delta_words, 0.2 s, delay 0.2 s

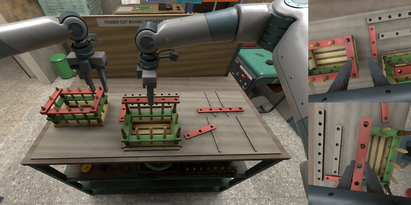R -18 414 406, 0 100 0, 1 0 -100, 28. L -249 395 455, 0 100 0, 100 0 2, 46. Base. Camera 594, -1 73 68, 100 1 0

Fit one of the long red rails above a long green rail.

R right 1 down 35 tipaway 0 close 27 L right 0 B500500500
